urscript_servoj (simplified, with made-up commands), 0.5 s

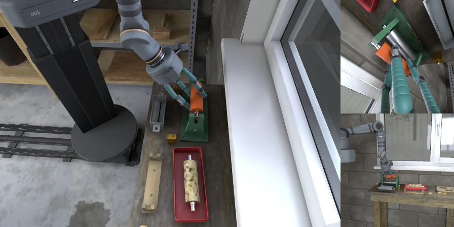R joints -79 76 68 112 124 41 -105, 520 299 110, 39 43 -81, -48 -66 -58, 59. Torso joints 909. Camera 885 -26 702, -49 30 -82, 56 83 -2
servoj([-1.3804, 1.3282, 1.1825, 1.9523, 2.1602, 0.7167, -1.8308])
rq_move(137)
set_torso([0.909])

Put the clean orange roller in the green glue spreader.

servoj([-1.3074, 1.2817, 1.2587, 1.9032, 2.0768, 0.7435, -1.7771])
rq_move(155)
